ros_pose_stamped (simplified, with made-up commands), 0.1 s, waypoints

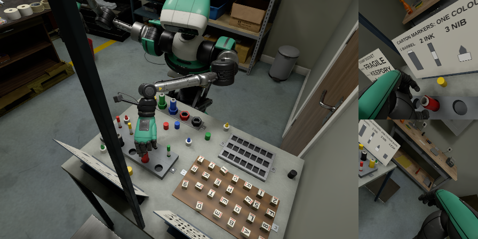R 443 -399 1167, 0 0 -100, 100 0 0, 96, tips 15 -12 123, 21 106 124, 4 106 125, -13 107 122, -28 104 102. L 728 102 970, 0 0 -100, -92 -39 0, 27, tips 15 -17 125, 15 -76 126, 7 -44 74, -10 -40 66, -21 -40 59. Base. Camera 1084 399 1639, -61 -26 -75, -43 90 3
right_pose: {position: {x: 0.4432, y: -0.3989, z: 1.1666}, orientation: {x: -0.707, y: -0.707, z: 0.000, w: 0.000}}
right_gripper: {position: 0.0960}
right_thumb: {thumb_x: 0.0150, thumb_y: -0.0120, thumb_z: 0.1231}
right_index: {index_x: 0.0211, index_y: 0.1056, index_z: 0.1242}
right_middle: {middle_x: 0.0039, middle_y: 0.1063, middle_z: 0.1253}
right_ring: {ring_x: -0.0125, ring_y: 0.1067, ring_z: 0.1216}
right_little: {little_x: -0.0281, little_y: 0.1043, little_z: 0.1022}
left_pose: {position: {x: 0.7280, y: 0.1020, z: 0.9699}, orientation: {x: -0.832, y: 0.554, z: -0.001, w: 0.001}}
left_gripper: {position: 0.0272}
left_thumb: {thumb_x: 0.0151, thumb_y: -0.0174, thumb_z: 0.1245}
left_index: {index_x: 0.0151, index_y: -0.0756, index_z: 0.1257}
left_middle: {middle_x: 0.0065, middle_y: -0.0437, middle_z: 0.0739}
left_ring: {ring_x: -0.0101, ring_y: -0.0400, ring_z: 0.0657}
left_little: {little_x: -0.0211, little_y: -0.0396, little_z: 0.0595}
base: {forward: 0.0000, left: 0.0000, turn_left: 0.000}

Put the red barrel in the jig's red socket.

right_pose: {position: {x: 0.4433, y: -0.3990, z: 1.1668}, orientation: {x: -0.707, y: -0.707, z: 0.000, w: 0.000}}
left_pose: {position: {x: 0.7273, y: 0.1018, z: 0.9629}, orientation: {x: -0.832, y: 0.554, z: -0.001, w: 0.000}}
left_gripper: {position: 0.0198}
left_thumb: {thumb_x: 0.0151, thumb_y: -0.0224, thumb_z: 0.1245}
left_index: {index_x: 0.0151, index_y: -0.0696, index_z: 0.1257}
left_middle: {middle_x: 0.0065, middle_y: -0.0437, middle_z: 0.0740}
left_ring: {ring_x: -0.0101, ring_y: -0.0400, ring_z: 0.0659}
left_little: {little_x: -0.0208, little_y: -0.0396, little_z: 0.0595}
base: {forward: -0.0001, left: 0.0007, turn_left: 0.000}
